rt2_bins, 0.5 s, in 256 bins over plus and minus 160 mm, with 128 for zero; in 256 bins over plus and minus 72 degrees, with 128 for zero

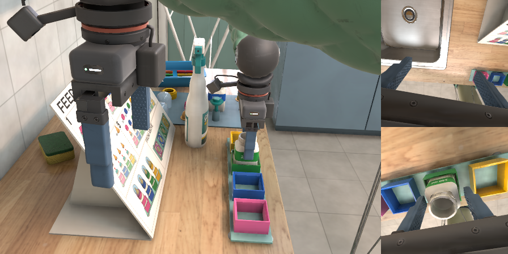R 507 113 982, 0 0 -100, 14 -99 0, 66. L 633 526 1207, 0 0 -100, 0 -100 0, 110. Base. Camera 492 874 1430, 17 -86 -48, -98 -20 2

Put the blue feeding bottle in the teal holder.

0 140 85 173 128 127 107 92 128 128 128 128 128 128 0 128 128 128
